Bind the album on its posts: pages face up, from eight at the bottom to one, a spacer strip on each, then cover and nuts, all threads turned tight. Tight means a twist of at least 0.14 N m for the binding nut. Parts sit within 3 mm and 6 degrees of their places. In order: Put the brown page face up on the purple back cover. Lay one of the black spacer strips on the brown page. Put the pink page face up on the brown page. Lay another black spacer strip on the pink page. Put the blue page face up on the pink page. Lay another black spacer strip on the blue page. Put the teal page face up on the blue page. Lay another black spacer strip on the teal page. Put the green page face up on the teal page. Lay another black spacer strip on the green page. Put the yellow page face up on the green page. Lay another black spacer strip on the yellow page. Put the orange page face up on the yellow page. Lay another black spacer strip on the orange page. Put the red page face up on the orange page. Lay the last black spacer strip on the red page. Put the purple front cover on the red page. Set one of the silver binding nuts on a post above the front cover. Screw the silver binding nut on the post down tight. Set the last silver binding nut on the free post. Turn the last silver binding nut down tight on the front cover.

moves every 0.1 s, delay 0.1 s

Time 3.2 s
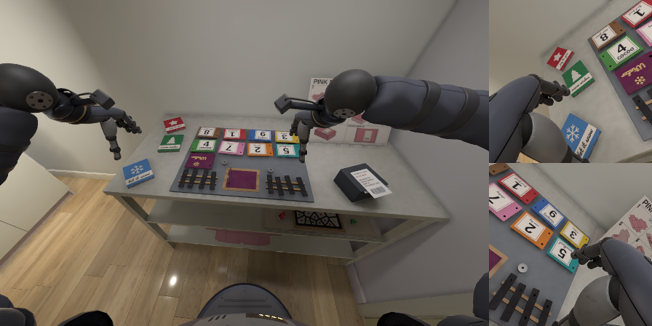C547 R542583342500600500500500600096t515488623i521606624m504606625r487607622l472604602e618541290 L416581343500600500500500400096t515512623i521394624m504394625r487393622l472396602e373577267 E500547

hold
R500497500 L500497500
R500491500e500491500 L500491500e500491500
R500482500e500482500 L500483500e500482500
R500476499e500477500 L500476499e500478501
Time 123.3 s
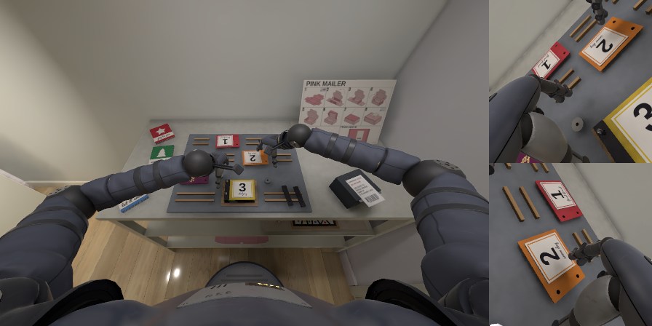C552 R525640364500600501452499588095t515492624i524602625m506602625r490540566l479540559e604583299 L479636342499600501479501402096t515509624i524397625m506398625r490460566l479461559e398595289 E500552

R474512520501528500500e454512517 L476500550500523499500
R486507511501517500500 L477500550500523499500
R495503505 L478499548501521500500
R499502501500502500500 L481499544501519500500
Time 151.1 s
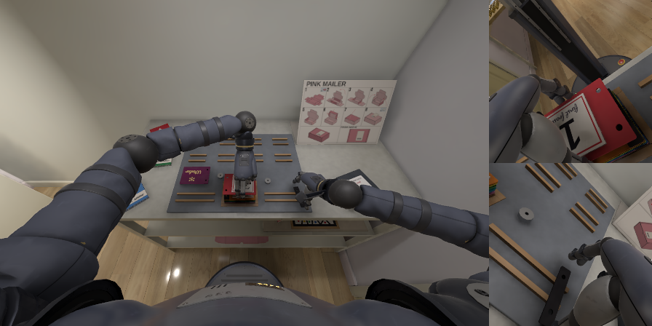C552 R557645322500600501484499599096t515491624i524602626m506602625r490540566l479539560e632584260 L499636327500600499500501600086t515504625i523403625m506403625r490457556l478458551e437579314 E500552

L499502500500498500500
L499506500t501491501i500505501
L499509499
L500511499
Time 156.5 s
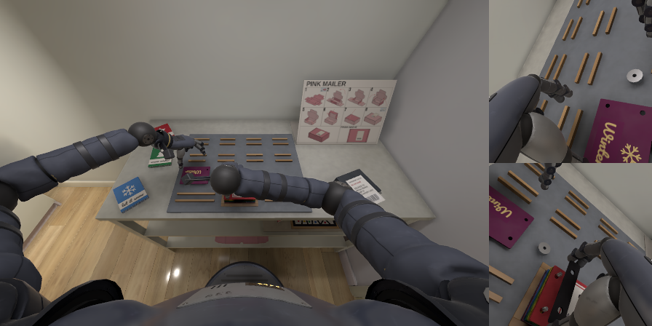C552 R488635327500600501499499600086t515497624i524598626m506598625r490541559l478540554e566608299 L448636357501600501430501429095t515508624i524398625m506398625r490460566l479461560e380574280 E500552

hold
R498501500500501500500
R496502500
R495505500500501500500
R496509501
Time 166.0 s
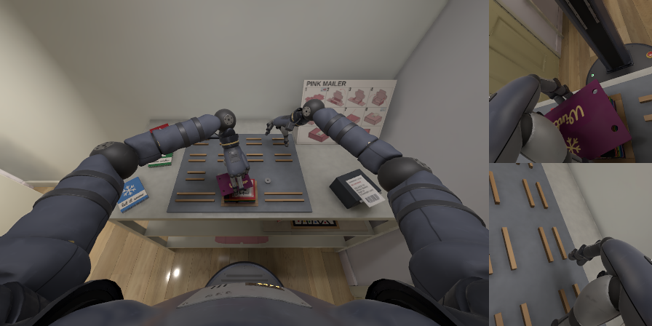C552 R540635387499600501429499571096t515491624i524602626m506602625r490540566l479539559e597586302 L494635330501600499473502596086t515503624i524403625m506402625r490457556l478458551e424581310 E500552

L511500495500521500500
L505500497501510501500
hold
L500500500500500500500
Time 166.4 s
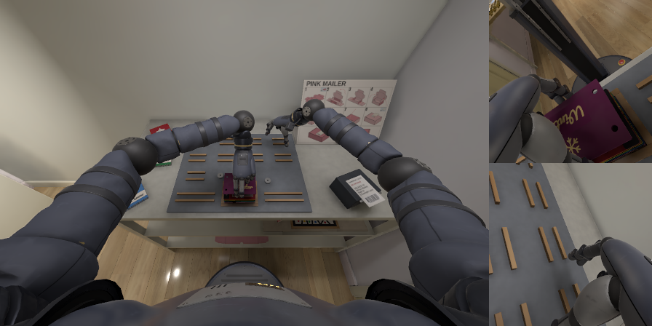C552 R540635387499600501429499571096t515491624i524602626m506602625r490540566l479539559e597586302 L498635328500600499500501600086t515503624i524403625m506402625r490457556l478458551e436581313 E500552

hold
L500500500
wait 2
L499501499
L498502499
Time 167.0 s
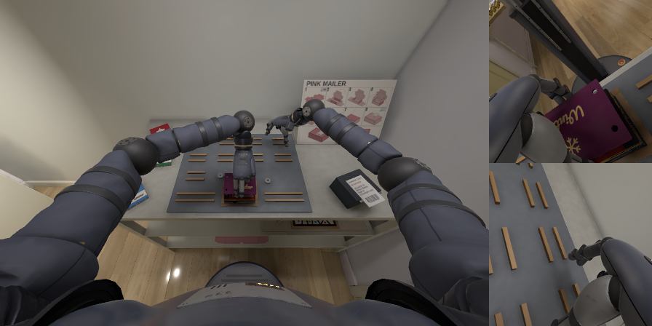C552 R540635387499600501429499571096t515491624i524602626m506602625r490540566l479539559e597586302 L498635328500600499499501600086t515503624i524403625m506402625r490457556l478458551e436581313 E500552

L498505499
L499509499e500500500
L500512500
L500511500t499490501i500506501
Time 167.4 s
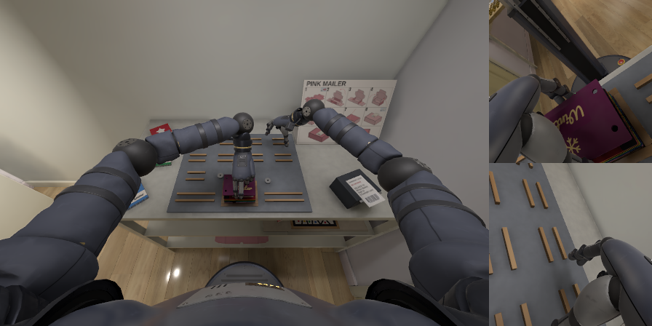C552 R540635387499600501429499571096t515491624i524602626m506602625r490540566l479539559e597586302 L497638327500600499499501600086t515503624i524403625m506402625r490457556l478458551e436581313 E500552

L500509500
L500506500
hold
hold
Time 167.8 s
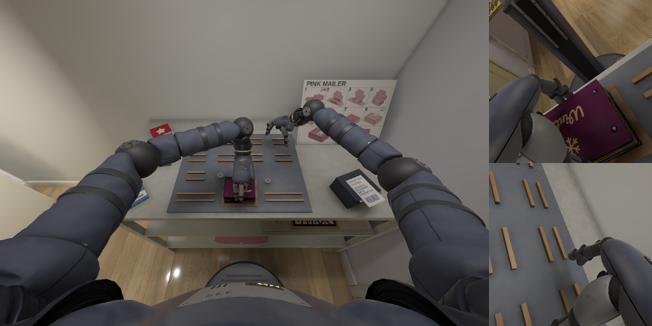C552 R540636387499600501429499571096t515491624i524602626m506602625r490540566l479539559e597586302 L497642328500600499499501600086t514503624i524403625m506402625r490457556l478458551e437583312 E500552

hold
L500502500t501490501i500505501
L500504500t501491501m500504500
L500504499r500500501
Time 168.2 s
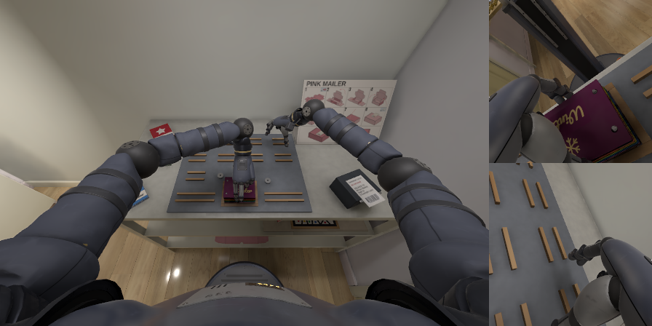C552 R540636387499600501429499571096t515491624i524602626m506602625r490540566l479539559e597586302 L497642328500600499499501600086t514503624i524403625m506402625r490457556l478458551e437583312 E500552

Lt501494501i500504500m500503500l500500501
Lt500498500i500501500m500501500r500500501l500500501
Lt500501500i500499500m500499500r500500499l500500499
Lt499502500i500498500m500498500l500500499
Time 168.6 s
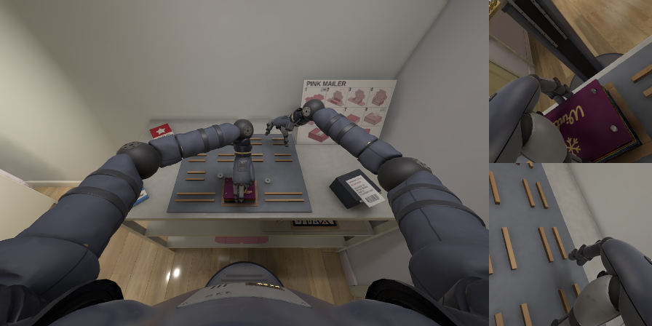C552 R540636387499600501429499571096t515491624i524602626m506602625r490540566l479539559e597586302 L497643327500600499499501600087t515504624i524402625m506402625r490458557l478458552e437583312 E500552

Lt500503500i500497500m500497500
Lt500504500i500496500m500496500
Lm500498500r500500503l501502502
Li500499500m500499500r500501504l501501503
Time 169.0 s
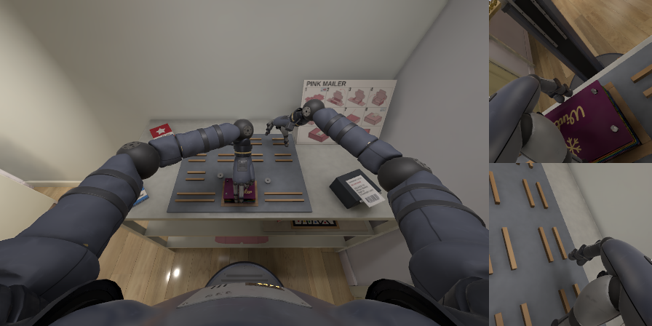C552 R540636387499600501429499571096t515491624i524602626m506602625r490540566l479539559e597586302 L497643327500600499499501600096t514509624i524398625m507398625r490458556l477458551e437583312 E500552

Lr500502507l501502506
Lt501499500l500500504
Lr500500504l500500502
Lr500500502l500500502
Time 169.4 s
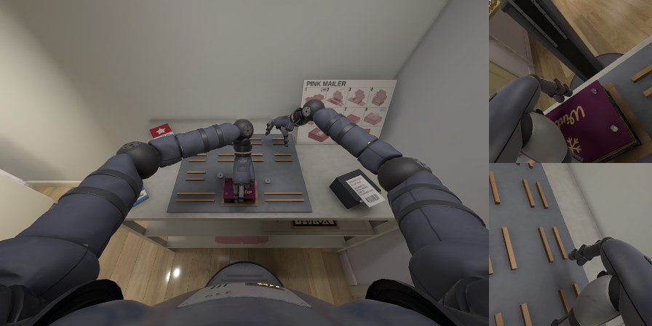C552 R540636387499600501429499571096t515491624i524602626m506602625r490540566l479539559e597586302 L497643327500600499499501600096t515509624i524397625m507398625r490460563l478460556e437583312 E500552

Lr500500502
L500499500r500500502
L500495500500499500500l501500501
L499490501500497500500r500500501l501500501
L497486502500490500500
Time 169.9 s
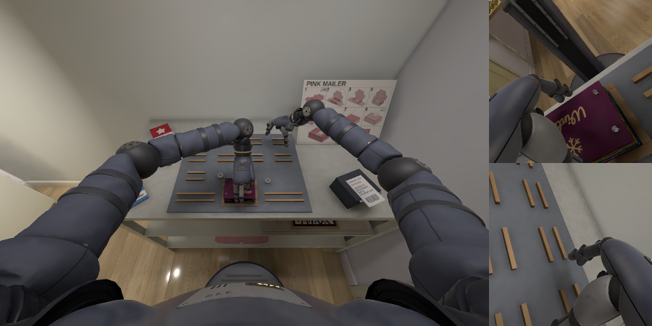C552 R540636387499600501429499571096t515491624i524602626m506602625r490540566l479539559e597586302 L497642328500600499498501600096t515508624i524397625m507398625r490459566l478460558e436583312 E500552

L495486504500480500500
L492491507500468500500
L490497509500459500500t500493500i499506500m500505500e460503488
L488500510501455500500t500486500i499514500m500512500e456503485
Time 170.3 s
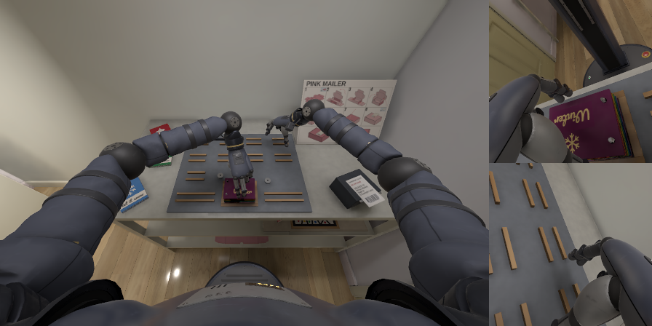C552 R540636387499600501429499571096t515491624i524602626m506602625r490540566l479539559e597586302 L495637330500600499463501593095t515508624i524398625m507398625r490460566l479460559e428583311 E500552

L488500510501453500500t500486500m500512500e455503482
L489500510500453500500t500487500i500512500m500512500e457503479
L489500510500453499500t500487500i500513500m500512500e460501478
L489500510500453500500t500487500i500513500m500512500
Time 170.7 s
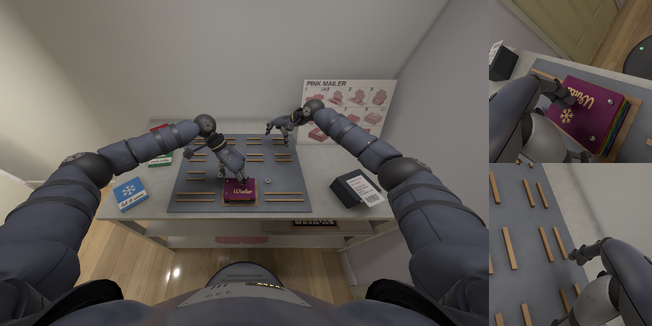C552 R540635387499600501429499571096t515491624i524602626m506602625r490540566l479539559e597586302 L490637335500600500412500548063t515491624i523414625m506413625r490460566l479460559e410584304 E500552

L489500510500453500500t500496500i500502500
L489500509500454500500t500497500i500501500m500502500r500500499
L489500509500455500500t499500500i500503500m500503500r500501500
L490500509500455500500t500497500m500504500r500500501e486508483
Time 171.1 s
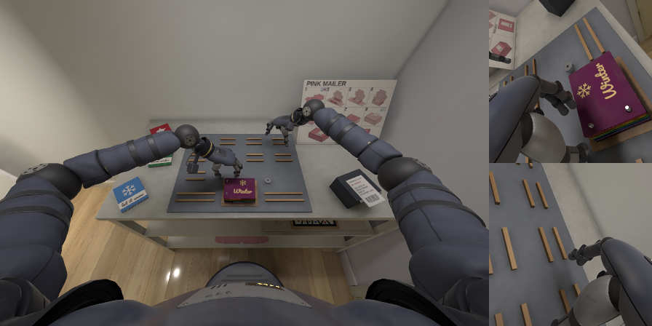C552 R540635387499600501429499571096t515491624i524602626m506602625r490540566l479539559e597586302 L485637339500600500402500481047t515483624i523421625m506422625r490460566l479460559e396583295 E500552

L490500510500454500500t500499500i500501500m500501500r500500501e493516485
L489501511500453500500t501492499i500502499m500503499r500499498l500500499
L489501511501452500500t500499500i500501500m500501500r500500499l500501501
L490507511500453501500t500495500i500503500m500504500r500500499l500501500
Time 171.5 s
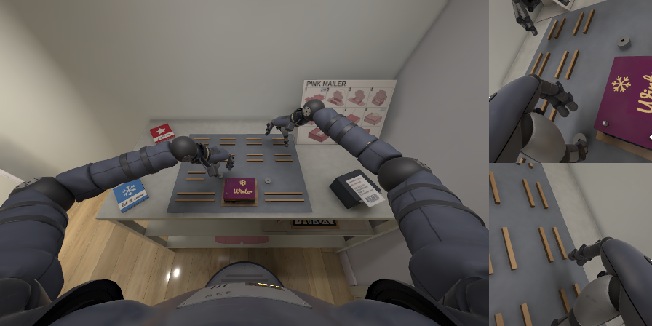C552 R540636387499600501429499571096t515491624i524602626m506602625r490540566l479539559e597586302 L481637343500600500436500424038t515479624i523425625m506425625r490459565l479460559e392587289 E500552

L490514510500457501500t499503501i500500501m500500501r500500501l500500501
L492518508500467501500
L495518505500478501500t500503500
L497511502500489501500t500501500
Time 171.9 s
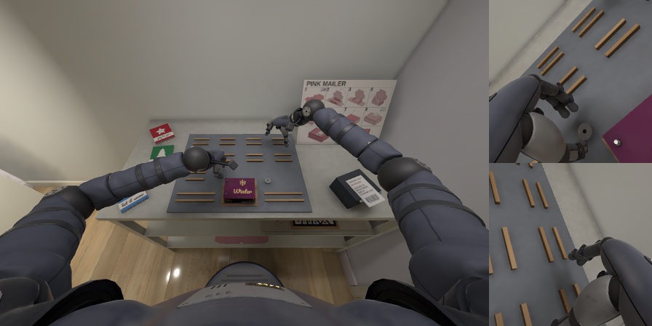C552 R540636387499600501429499571096t515491624i524602626m506602625r490540566l479539559e597586302 L477643347500600500485500401039t515480625i523426626m506426626r490460566l478461560e398596288 E500552

L499504500500496500500
hold
hold
L500502500
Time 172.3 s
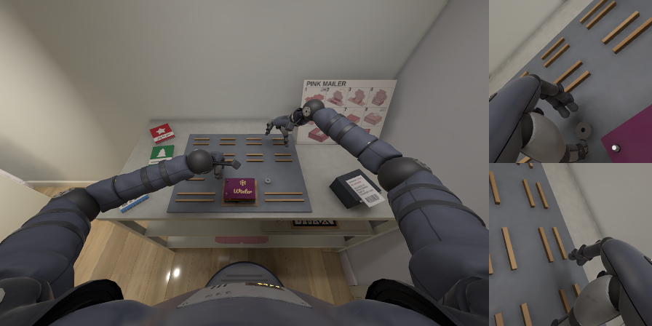C552 R540635387499600501429499571096t515491624i524602626m506602625r490540566l479539559e597586302 L476645347500600500492500400040t515481624i523426626m506426626r490460566l478461560e400599288 E500552

L500505500
L500510500e500500500
L499513500
L499513500
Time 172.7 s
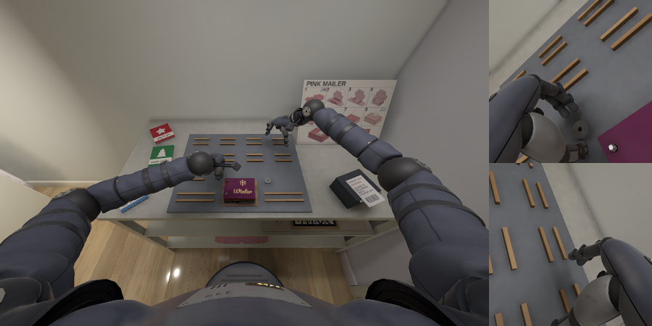C552 R540636387499600501429499571096t515491624i524602626m506602625r490540566l479539559e597586302 L476648347500600500492500400040t515481624i523426626m506426626r490460566l478461560e400599288 E500552

L500511499
L500506499
hold
L500500500
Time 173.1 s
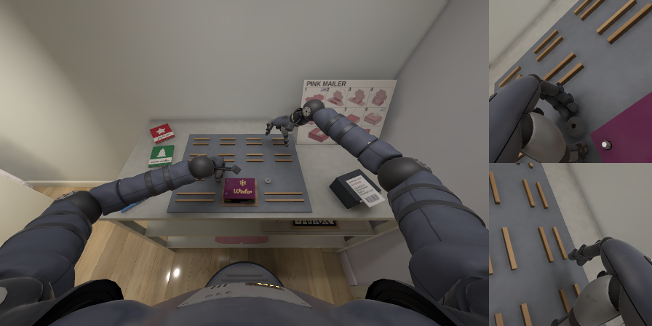C552 R540636387499600501429499571096t515491624i524602626m506602625r490540566l479539559e597586302 L476652347500600500492500400040t515481624i523426626m506426626r490460566l478461560e401600287 E500552

Lt500495500i500505500m500505500
Lt500488500i500513500m500513500
Lt500488500
Lt500495499i500503499m500503499l501500499
Lt501491498i500503499m500503498r500500497l501500498
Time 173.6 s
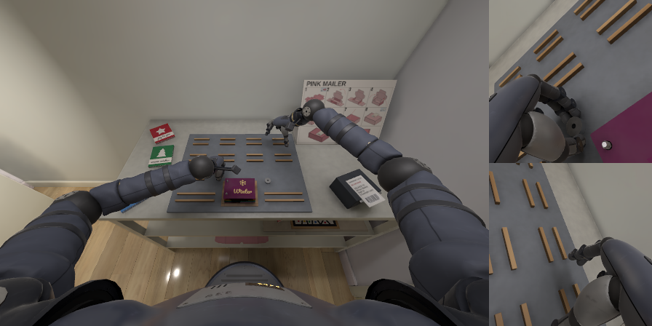C552 R540636387499600501429499571096t515491624i524602626m506602625r490540566l479539559e597586302 L476652347500600500492500400021t515472625i524436626m507437626r490460566l478461560e401600287 E500552

Lt501488496i499505498m500505497l501500497
Lt501490497r500500497
Lt501490497i499507498m499506498r500500497l501500497
Lr500500497
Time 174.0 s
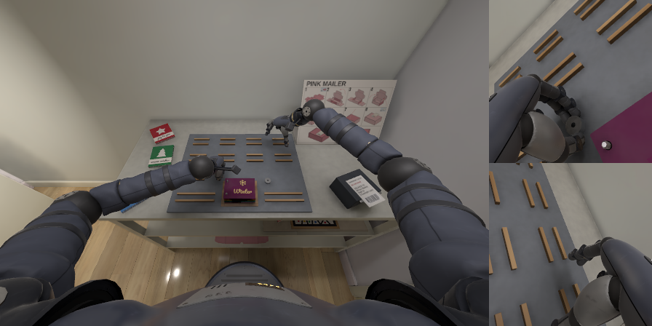C552 R540636387499600501429499571096t515491624i524602626m506602625r490540566l479539559e597586302 L476652347500600500492500400019t515470624i523436625m507436625r490460563l479461557e401600287 E500552

Lt500490498r500500497l500500498
Lr500500497l500500498
L500499500
L500495500r500499497l500499498
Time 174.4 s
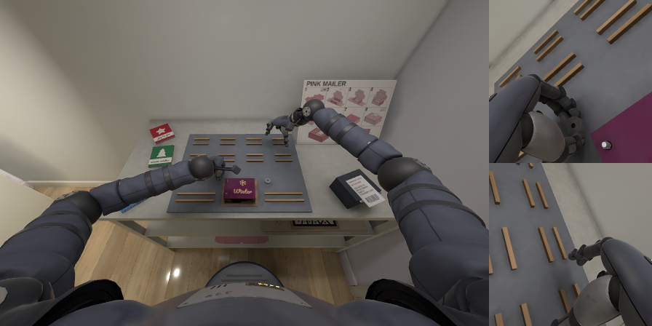C552 R540636387499600501429499571096t515491624i524602626m506602625r490540566l479539559e597586302 L476652347500600500492500400019t515470624i524436625m506437625r490460559l479461554e401600287 E500552

L500489499
L501478496500499500500
L502469491500496501500i499505499m500504499r500499499l500499499
L505467477500491501500
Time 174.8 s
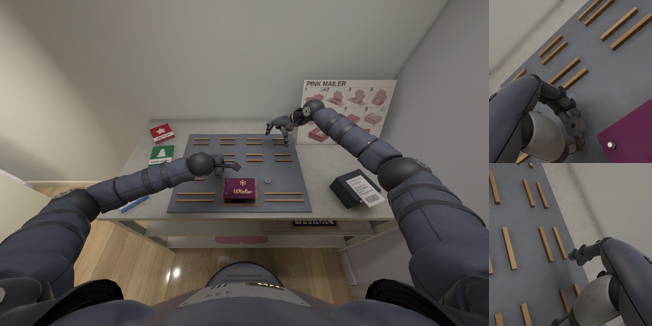C552 R540636387499600501429499571096t515491624i524602626m506602625r490540566l479539559e597586302 L477645346500600500493500400019t515470624i524436625m506437625r490459557l479460552e400599288 E500552

L509470464500487500500e509502506
L511480456500484500500t501490497m500505498r499499499l500499499e516509505
L511491454500483500500e522516503
L510498461499485500500e522517501
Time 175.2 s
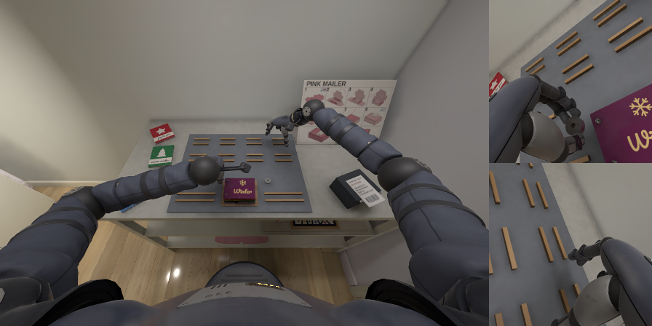C552 R540636387499600501429499571096t515491624i524602626m506602625r490540566l479539559e597586302 L480634331500600501513501401019t515470624i523436626m506436625r490458556l478458551e404600290 E500552

L507500472499489500500e518513501
L504500485
L501501494499498501500
hold
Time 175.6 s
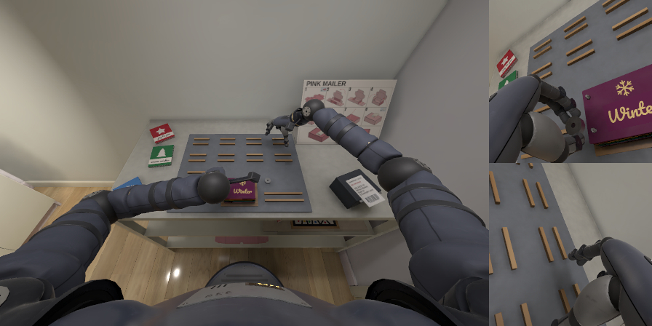C552 R540635387499600501429499571096t515491624i524602626m506602625r490540566l479539559e597586302 L482634321500600500526500403019t515470624i523436626m506436625r490458556l478458551e410605290 E500552

hold
hold
L503500500
L505502500
L507505499
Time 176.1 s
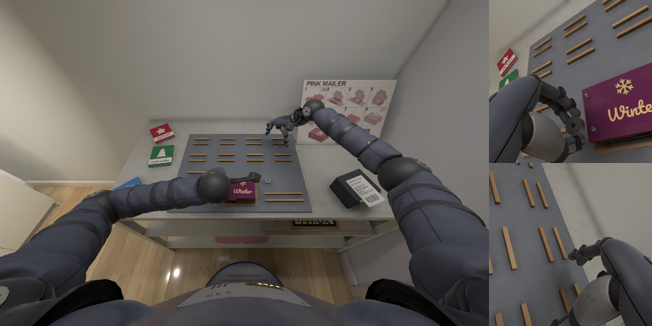C552 R540635387499600501429499571096t515491624i524602626m506602625r490540566l479539559e597586302 L483634321500600499526500404019t515470624i523436626m506436625r490458556l478458551e412606290 E500552

L508508499
L506509499
L502510500
L499508500
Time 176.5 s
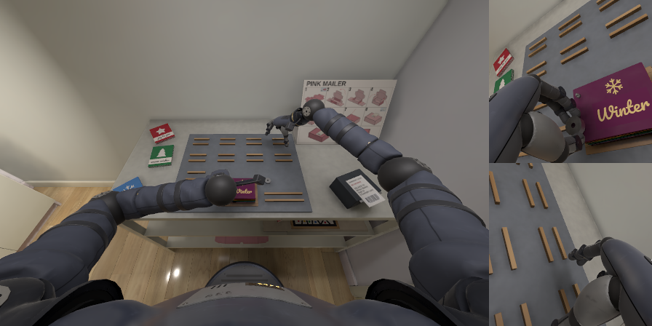C552 R540635387499600501429499571096t515491624i524602626m506602625r490540566l479539559e597586302 L486637320500600499526500403019t515470624i523436626m506436625r490458556l478458551e414607290 E500552

L499505500
hold
hold
hold
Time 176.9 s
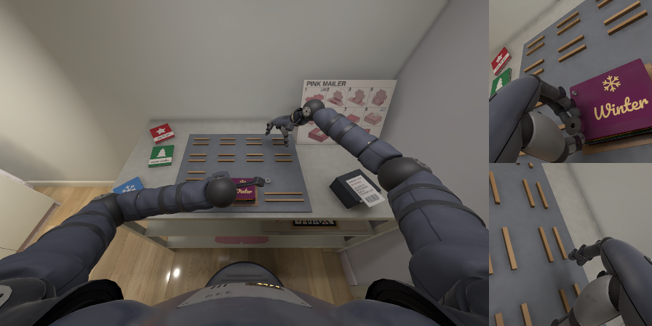C552 R540635387499600501429499571096t515491624i524602626m506602625r490540566l479539559e597586302 L486639320500600500526500404019t515470624i523436625m506437625r490458556l478458551e414608290 E500552

L500501500500506499500
L500501500500515499500
L500502500500531500500e469481496
L500502500500544500500t500491498m501504499r500499500
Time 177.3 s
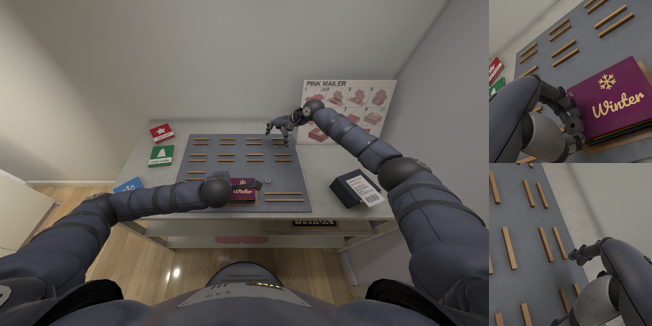C552 R540635387499600501429499571096t515491624i524602626m506602625r490540566l479539559e597586302 L486639321500600500511500401018t515470624i523436625m506437625r490458556l478458551e410607289 E500552

L500501500500551500500
L500501500500554500500m500503499e460462491
L500502499499554499500
L500502499499552499500e479460503
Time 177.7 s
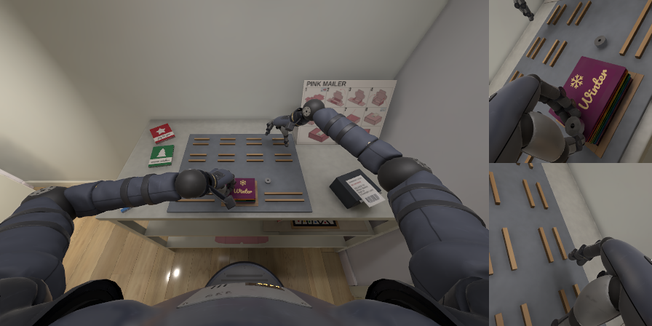C552 R540635387499600501429499571096t515491624i524602626m506602625r490540566l479539559e597586302 L486640321499600500440499420019t515470624i523437625m506437625r490457556l478458551e394593286 E500552

L500502499499547499500
L500502500499543499500
L500501500500541499500
L500501500500541499500
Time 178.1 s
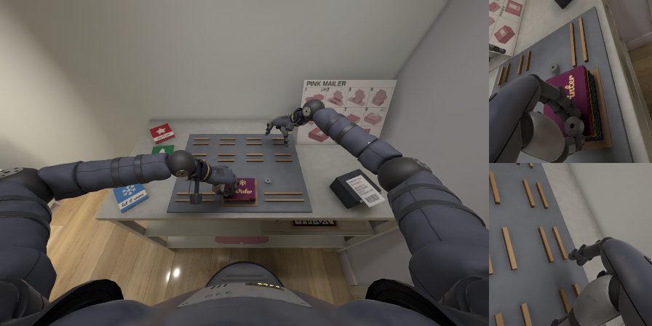C552 R540635387499600501429499571096t515491624i524602626m506602625r490540566l479539559e597586302 L486640320499600500403499475019t514470624i523437625m506437625r490457556l478458551e388579289 E500552

L501501500499541499500
L501502500499545500500
L501502500500550500500
L501501500500554500500
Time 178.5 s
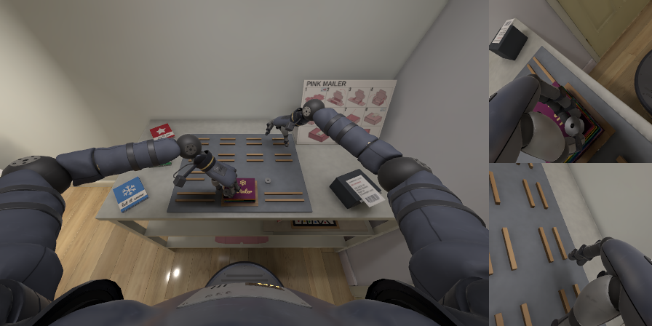C552 R540635387499600501429499571096t515491624i524602626m506602625r490540566l479539559e597586302 L486640321500600501407499537019t515470624i523437625m506437625r490457556l478458551e395577295 E500552

L501501500499555500500e542500527
L501501500499555500500
L501501499499555500500e545494524
L501502499500554501500e545489522
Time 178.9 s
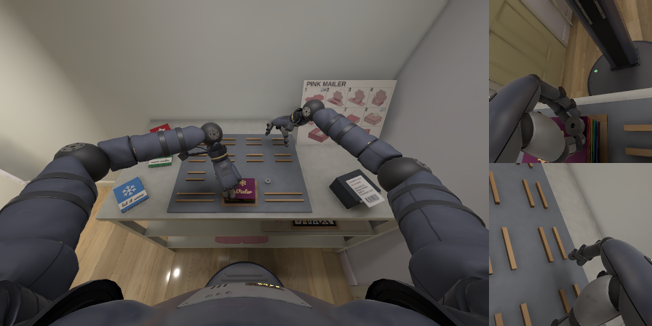C552 R540636387499600501429499571096t515491624i524602626m506602625r490540566l479539559e597586302 L486640321501600500462500592019t515470624i523437625m506437625r490457556l478458551e411578306 E500552

L501501499500554501500
L500501499500555501500e539491513
L500501499500555501500e535481512
L500501500500552501500e530478510
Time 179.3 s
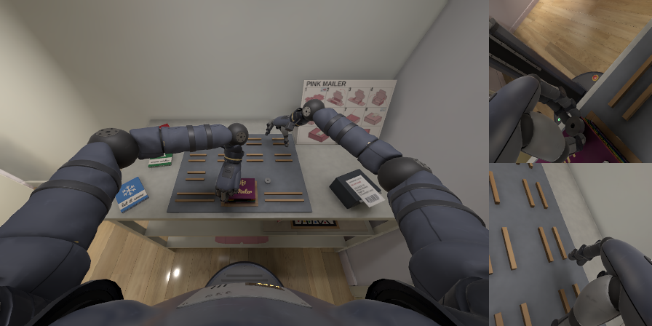C552 R540636387499600501429499571096t515491624i524602626m506602625r490540566l479539559e597586302 L486640321501600501539499592019t515470624i523437625m506437625r490457556l478458551e427574313 E500552

L500501500500547501500
L500501500500533501500
L500501500499517500500
L500501500499507500500
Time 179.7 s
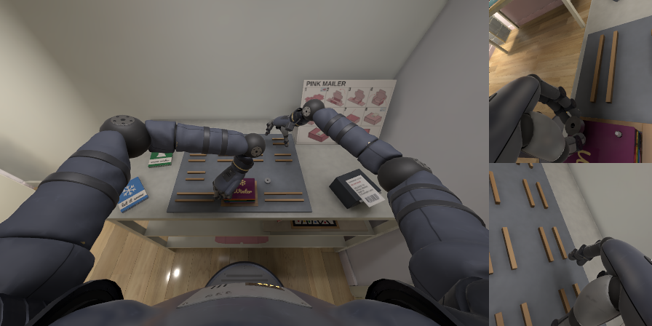C552 R540635387499600501429499571096t515491624i524602626m506602625r490540566l479539559e597586302 L486640321500600500583500556019t515470624i523437625m506437625r490457556l478458551e437567316 E500552

Lt499490497
hold
hold
Lt499494499i500504499m500502500
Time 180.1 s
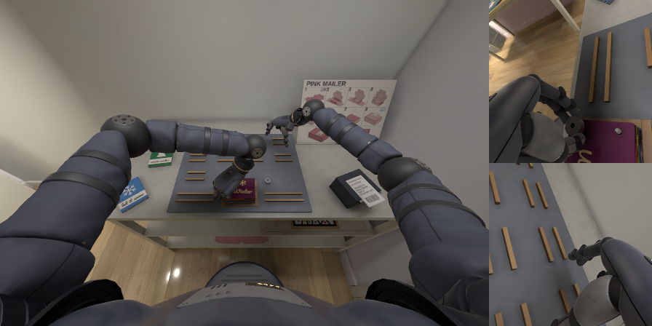C552 R540635387499600501429499571096t515491624i524602626m506602625r490540566l479539559e597586302 L486640321500600500585500553019t515470624i523436625m506437625r490457556l478458551e437567316 E500552

L500501499500498500500t500498500i500501500m500501500
L500501499500489500500t500501500i500499500m500499500
L500501500500479500500t500502500i500497500m500498500e495503499
L500501500500465500500t500503500i499496500m500496500
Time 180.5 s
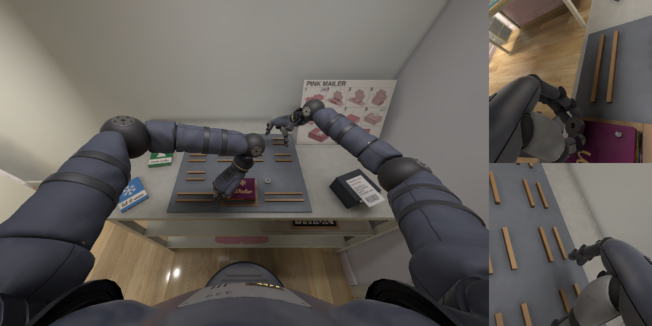C552 R540635387499600501429499571096t515491624i524602626m506602625r490540566l479539559e597586302 L486640321500600500579500562021t514472624i524436626m506436625r490457556l478458551e437568316 E500552

L500500500501453500500t501504500i499496500m500496500
L499500499500447500500i500496500e471508493
L499499500500446500500m500498500r500500503l500501501
L500499500500447500500t500501500r500501504l501502505
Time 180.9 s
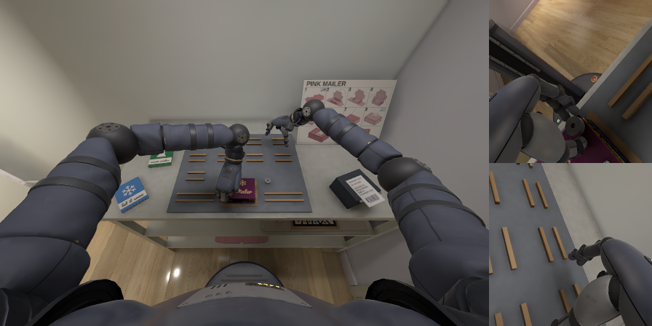C552 R540636387499600501429499571096t515491624i524602626m506602625r490540566l479539559e597586302 L486640320500600500521500598030t515476624i523431626m506432625r490457556l478458551e429571314 E500552

L500500499500447500500m500499500r500502507l501503505e458506484
L500499499500446499500r500501504l501502505
L499499500500446499500r500500503l500500503e455500478
L499499500500447499500r500500502l500500503
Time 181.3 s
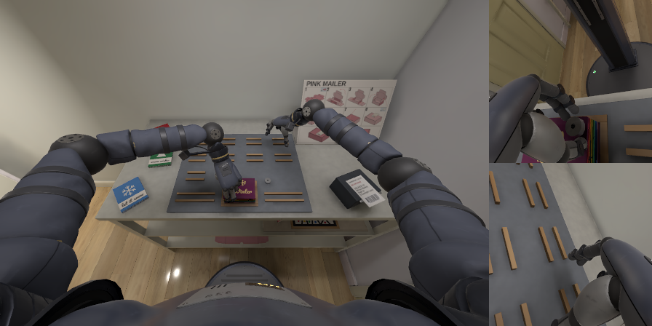C552 R540636387499600501429499571096t515491624i524602626m506602625r490540566l479539559e597586302 L486640320500600500445500583031t515476624i524430626m506430625r490459562l479461557e411573308 E500552

L500500499500448500500r500500502e462493477
L501499499501452500500
L500499499501456500500r500501501l501500501
L500499499501459500500r500501501
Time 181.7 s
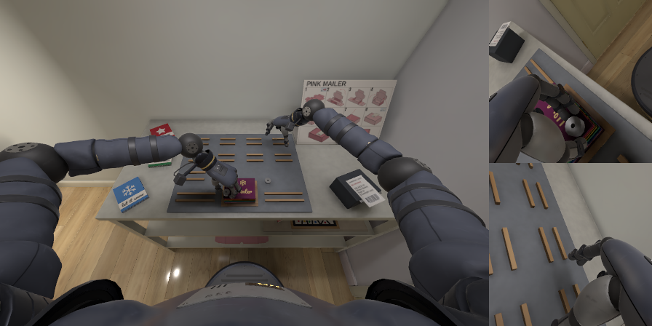C552 R540635387499600501429499571096t515491624i524602626m506602625r490540566l479539559e597586302 L486640321499600500403499524031t515476624i524430626m506430625r490458564l478461559e396571298 E500552

L500500499500462499500
L501500499500464499500r500501501e488514485
L501500499500463500500e491536480
L500500500500458500500e497550477
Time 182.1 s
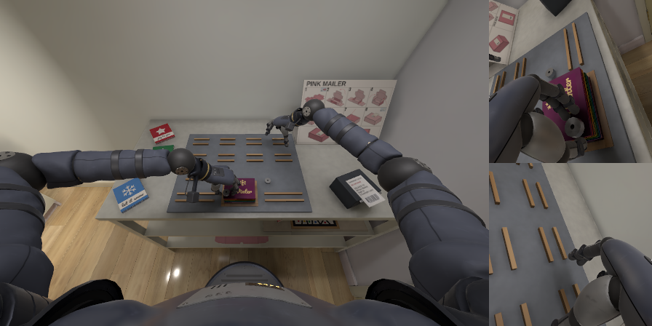C552 R540636387499600501429499571096t515491624i524602626m506602625r490540566l479539559e597586302 L486640320500600500405499469031t515476624i524430626m506430625r490460566l479461559e389571292 E500552

L499499501500453500500t500495500i500506500m500505500e506548482
L499499501501449500500
L500499501501447501500t500495500i500506500m500505500
L501500501500446501500t500495500i500505500m501500500
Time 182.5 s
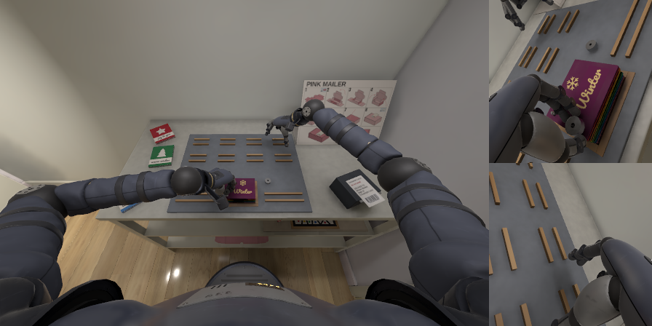C552 R540636387499600501429499571096t515491624i524602626m506602625r490540566l479539559e597586302 L486639320500600500447500415023t515472624i524434626m506434625r490460566l479461560e391590285 E500552

L501500501500447501500t500498500i500502500m500501500e546534514
L500500500501455501500t501496499i500502499m500502499r500500499
L500500500501466501500t502491497i499504498m500505498r500500497l500500498
L500500499500482501500t502490497i499505498
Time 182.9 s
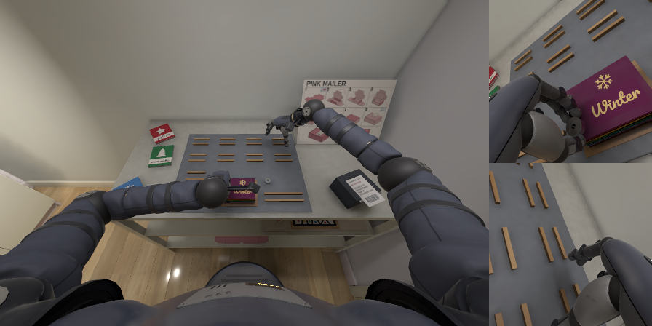C552 R540636387499600501429499571096t515491624i524602626m506602625r490540566l479539559e597586302 L486639320501600500514500401021t514471625i524436626m506435625r490460566l479461559e407604289 E500552

L500500500499499501500t502489497i499506498m500505498r500500497l501500497
L500500500499519501500i499506499r500500497
L500500500500536501500m500505499r500500497l501499497e465476497
L500500500500547500500t501492498i499505499m500503499r500500497
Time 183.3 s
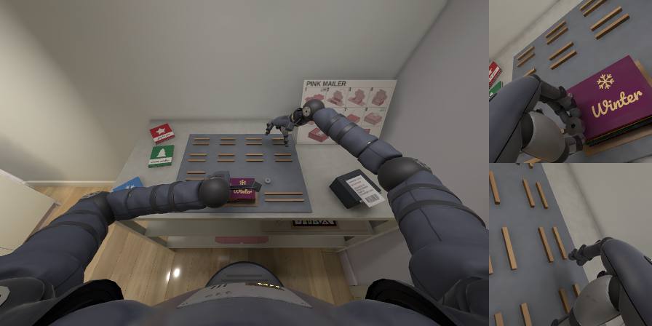C552 R540635387499600501429499571096t515491624i524602626m506602625r490540566l479539559e597586302 L486639320500600500505500400019t515470624i524437625m506436625r490460562l479461556e409605289 E500552

L500500500500551500500i499504499m500502500r500500497l500500498
L500500499500553500500r500499497l500500498
L500500499499553499500t500490497i499505498m500503499l500500498e472462496
L500500499499549499500l500499498e483460505
